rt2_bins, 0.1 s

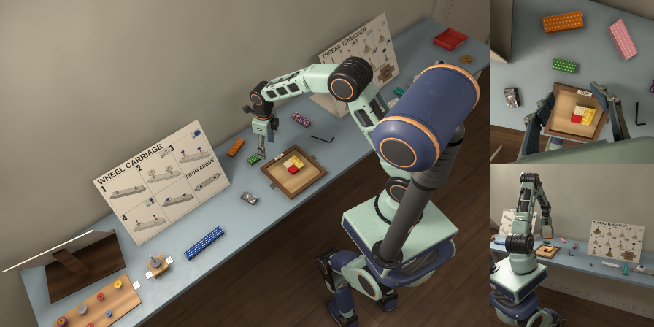R 509 231 98, 0 0 -100, 65 -76 0, 82. Base. Camera -335 613 1217, 58 -19 -79, -44 -89 -10

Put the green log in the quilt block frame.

0 134 135 127 128 129 108 104 128 128 128
